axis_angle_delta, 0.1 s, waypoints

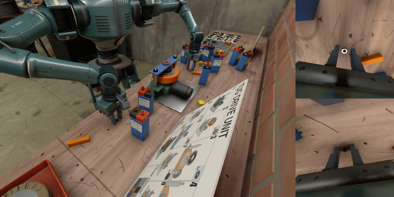R 396 -174 873, 0 0 -100, 37 -93 0, 30. L 272 451 873, 1 0 -100, 99 13 1, 30. Base. Camera 789 -303 1315, -62 46 -64, 59 80 1

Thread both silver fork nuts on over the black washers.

right rotation: 0.53 0.17 0.83 0.9
left rotation: 0.24 -0.19 -0.95 0.1
base: -0.1 0.0 0.0
